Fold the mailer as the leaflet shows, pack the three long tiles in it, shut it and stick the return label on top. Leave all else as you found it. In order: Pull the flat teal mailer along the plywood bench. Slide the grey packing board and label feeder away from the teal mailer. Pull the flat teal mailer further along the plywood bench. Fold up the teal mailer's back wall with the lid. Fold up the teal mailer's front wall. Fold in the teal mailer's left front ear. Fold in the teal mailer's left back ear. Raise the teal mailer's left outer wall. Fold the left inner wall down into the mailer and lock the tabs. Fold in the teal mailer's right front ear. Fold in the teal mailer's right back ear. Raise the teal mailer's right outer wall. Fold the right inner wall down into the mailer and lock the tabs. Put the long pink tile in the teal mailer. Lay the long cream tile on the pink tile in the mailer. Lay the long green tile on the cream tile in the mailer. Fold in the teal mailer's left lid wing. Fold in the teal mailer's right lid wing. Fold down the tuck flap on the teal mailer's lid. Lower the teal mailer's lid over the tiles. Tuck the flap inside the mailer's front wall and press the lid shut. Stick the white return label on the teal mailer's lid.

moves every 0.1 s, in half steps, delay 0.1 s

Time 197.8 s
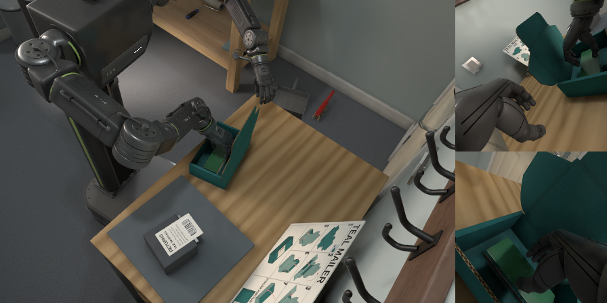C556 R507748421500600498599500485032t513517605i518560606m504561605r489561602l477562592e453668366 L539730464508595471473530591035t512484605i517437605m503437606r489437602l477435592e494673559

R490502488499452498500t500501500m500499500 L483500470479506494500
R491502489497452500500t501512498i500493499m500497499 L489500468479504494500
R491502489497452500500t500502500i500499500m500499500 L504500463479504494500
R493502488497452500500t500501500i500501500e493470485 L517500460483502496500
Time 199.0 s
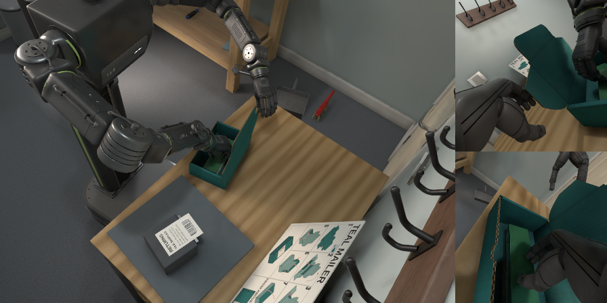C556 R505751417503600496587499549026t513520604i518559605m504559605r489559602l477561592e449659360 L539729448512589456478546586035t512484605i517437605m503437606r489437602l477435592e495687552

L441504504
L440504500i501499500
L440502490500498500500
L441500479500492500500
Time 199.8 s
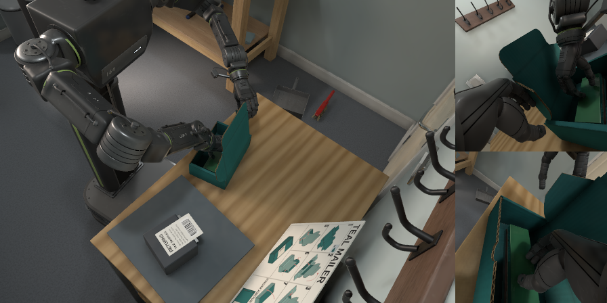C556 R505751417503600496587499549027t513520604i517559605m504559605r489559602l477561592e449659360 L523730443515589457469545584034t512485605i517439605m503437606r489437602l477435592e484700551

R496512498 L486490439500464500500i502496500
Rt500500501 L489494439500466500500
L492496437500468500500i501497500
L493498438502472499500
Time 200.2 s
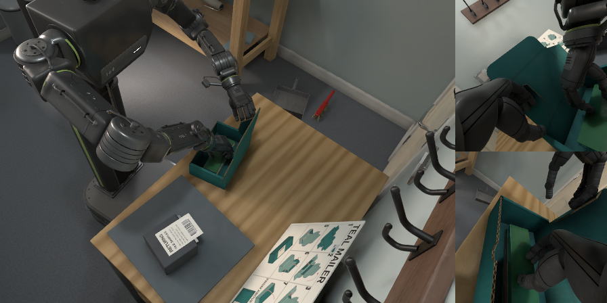C556 R504751417503600496587499549026t513520605i517559605m504559605r489559602l477561592e450659360 L521729435523589460455546577034t512485605i519436605m503439605r489437602l477435592e474716537

Ri501500500 L496502439502476499500i499501500m500497500
Rt500499500i501499500 L500506443502480499500m500496500
L506506451500484500500
L508506462500488500500m501496501
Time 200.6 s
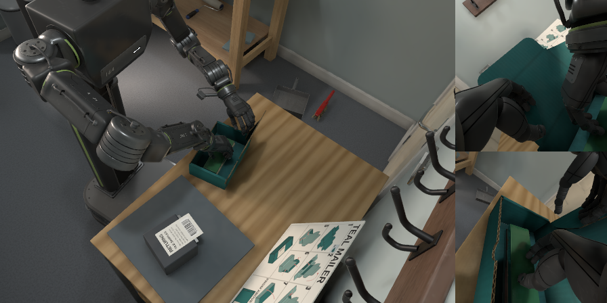C556 R504751417503600496587500549026t513521605i518559605m504559605r489559602l477561592e450659360 L522729426528589464446546571035t512485605i518436605m503437605r489437602l477435592e468724524

L508504475
Rt500499500 L504502492500498500500r500499500
L499498527500512500500
Rt499498501 L494494565500524500500m500498500
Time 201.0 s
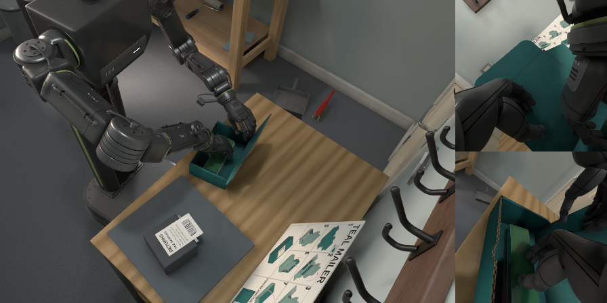C556 R504751417503600496587499549026t513520604i518559605m504559605r489559602l477561592e450659360 L522730424528589464445546570036t512485605i518436605m504436605r490437602l477435592e468725521

L491492596500536500500m499499500
L489494610500542500500
L490498614500544500500
L492500607501542502500
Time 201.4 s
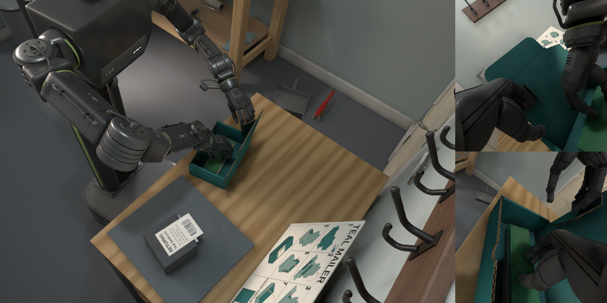C556 R504751417502600496587500549026t512520605i518558605m504559605r489559602l477561592e450659360 L521729439521589459460546579036t512485605i518436605m503435605r490436602l477435592e476711544

Rt500498500 L495500579501530502500m500501500
hold
Rt500498500 L498500520
Ri500500501 Lm500501500
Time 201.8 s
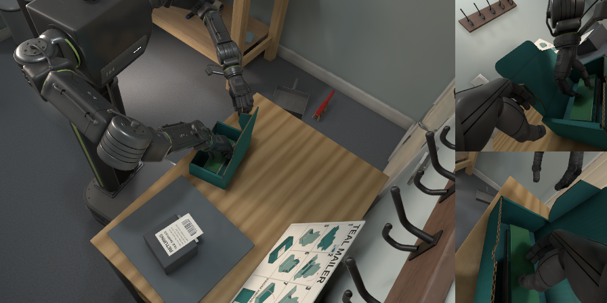C556 R505751417503600496587500549026t512520604i518558605m504559605r489559602l477561592e450659360 L520729449516589457470546584036t512485605i518436605m503436605r490436602l477435592e482695557

hold
hold
R485476497 L486502501510504502500t500498500i500501500m500501500r500501500l499501500
R474440493500500500500t501499500i499501500 L473504504519508505500i499500500r500504500l499504500
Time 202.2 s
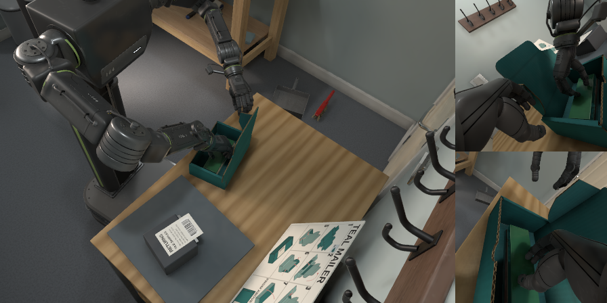C556 R504750417503600496587499549027t512519605i518558606m504559605r489559602l477561592e449659360 L520729449515589458470545584035t512484605i518437605m503437605r490436602l477435592e482694557

R457418473503502495500i499501500 L463504505528512508500t501494499i500502500m500502500
R444414450508502491500t500501500 L457504507530514509500t500498500m500502500r500502500l500502500
R432432424511504488500e392468416 L453506502530514509500t500498500i500501500m500501500r500501500l500501500
R427448408514504486500i501500500e369486413 L455508493532514507500t500495499i500503499m500502499r500501500
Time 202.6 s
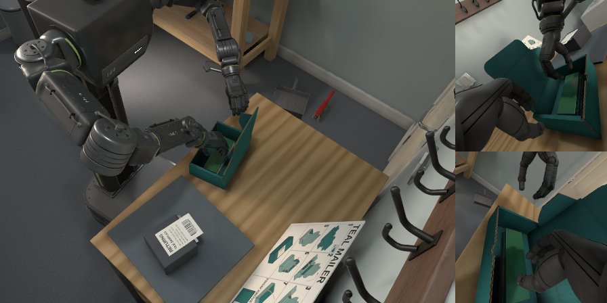C556 R497739411507600499588495548027t513519605i517559606m504559605r489559602l477561592e439652350 L514731451509595471474531592030t513481604i518438605m503439605r490440602l477439592e486691557

R426460398516506484500e352494417 L457512470532512507500t500501500i500501500m500501500
R429468395517506483500t500498500i500502500m500502500r500502500l500502500e344504429 L464514447531510506500t500496499i500502500m500502500
R445472395519508476500t500496500i500504500m500504500r500504500l500504500 L468514423528508503500t500502501i500500501
R463476396520508471500m500504500 L472512409524508501500t500499500m500501500
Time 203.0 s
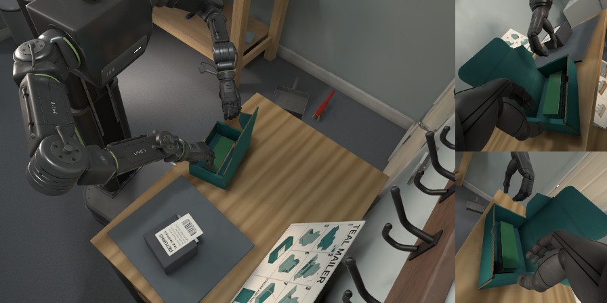C556 R487733395516598508588482544030t512518605i518561606m504561605r489561602l477563592e416652338 L508733445504599486479514597025t513478604i518440605m503441605r490441602l477439592e489699547

R492482393519506466500 L474512399522506498500t500495499i500503500m500501500
R519488391518506465500 L479516398519506498500t500501500i500501500
R550494397513504469500 L486532408516506497500i500501500
R573500406511504473500 L495552421513504497500
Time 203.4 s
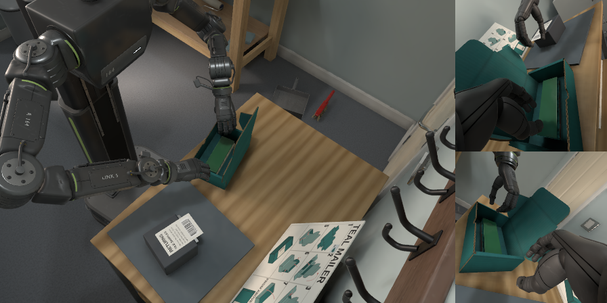C556 R489730379533593517584463539035t512516605i518563606m504563605r489563602l477565592e398661335 L505736430504600497482503598024t513478604i518441605m503442605r490441602l477439592e493710527

R593500421508502481500 L506572444
R601500443 L514584463
R584498480 L513576481
R555494517 L508560494
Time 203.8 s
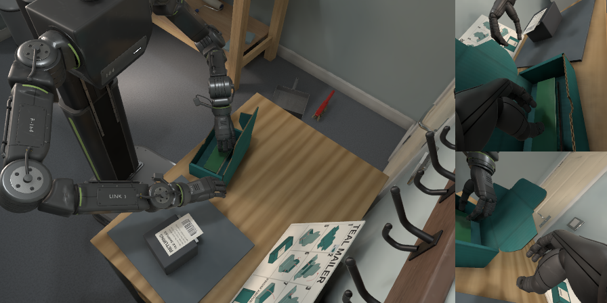C556 R504731369541589520581455537035t512516605i518563606m504563605r489563602l477565592e404666337 L507748422505600501483500599026t513480604i518441605m503442605r490441602l477439592e492714518

R522492539 L502534499
R493490548
R472494544
R459498539 L497512503
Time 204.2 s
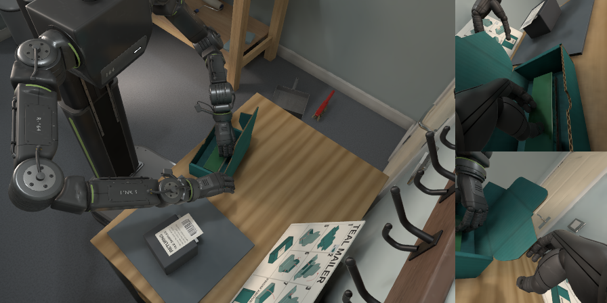C556 R505729375541589519581455537035t512516605i518563606m504563605r489563602l477565592e406666337 L507751422506600500483501599025t512480604i517442605m503442605r490441602l477439592e491715518

R456502538 Li501499500
R457504543i500500499 L498512504i501498500
R464504550500502500500
R475502554500506500500 Li501498501
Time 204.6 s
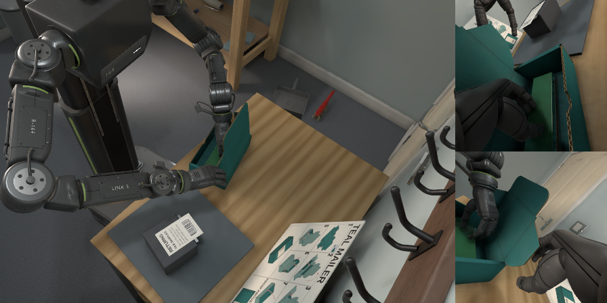C556 R499730381541589519581454536035t512515605i517563605m504563605r489563602l477565592e401669337 L507751421506600501483500599026t512480604i518442605m503442605r490441602l477439592e491715518

R489498559500512500500
R502494563500518500500i501501500 Lt502500501i500498501
R515490563500526500500e524544517 Li500497501
R527490561500532500500i502504501e536546519
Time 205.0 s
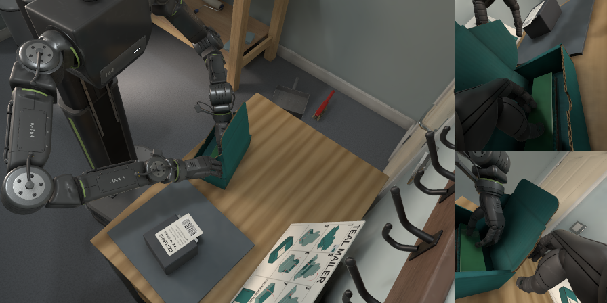C556 R498730389543589515584455529034t512515605i517560604m504563605r489563602l477565592e401675338 L507751421506600501483500599026t512480605i518443605m503442605r490441602l477439592e491715518

R536490556499534498500 Li500496501
R542492554499534498500i502505501
R545496551499532498500
R546498550500530500500m500502500 Lt503500500
